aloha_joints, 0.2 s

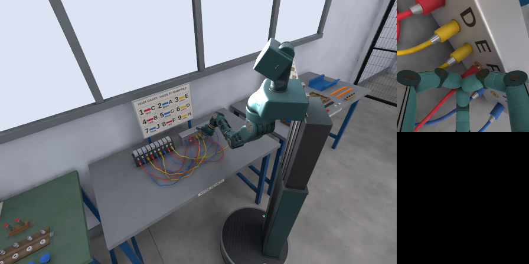R joints 58 32 69 37 -95 40, 454 -435 44, 44 -42 -80, -32 -90 30, 3, tips 0 -10 138, 6 4 133, -10 6 138. Torso joints 718. Base. Camera 143 743 1030, 23 -75 -62, -97 -23 -8
[1.013, 0.564, 1.201, 0.639, -1.663, 0.700, 0.02, 0.000, -0.010, 0.138, 0.006, 0.004, 0.133, -0.010, 0.006, 0.138, 0.718, 0.000, 0.000, 0.000]

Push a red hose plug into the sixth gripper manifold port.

[1.006, 0.613, 1.107, 0.637, -1.618, 0.673, 0.00, 0.000, 0.008, 0.124, -0.008, -0.004, 0.120, 0.012, -0.007, 0.117, 0.717, 0.000, 0.000, 0.000]
